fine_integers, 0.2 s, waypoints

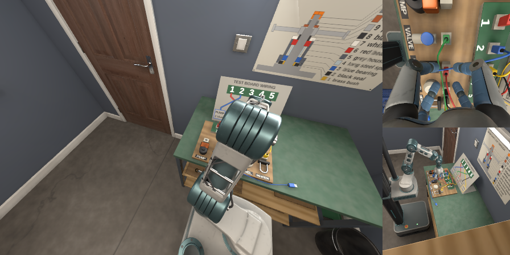R 437 74 96, 0 0 -100, 71 -70 0, 51, tips 0 -35 157, 34 0 158, 0 35 157, -35 0 157. Base. Head 20 52. Camera 11 188 706, 58 21 -79, 33 -94 0
43667,7361,9577,-28969,-12140,3,5065,0,-3479,15736,3425,0,15757,0,3486,15736,-3474,0,15702,0,0,0,3407,9086

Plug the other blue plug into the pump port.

43669,7372,12418,-28969,-12142,1,5114,0,-3425,15745,3436,0,15758,0,3505,15746,-3490,0,15696,-2,0,5,3403,9084
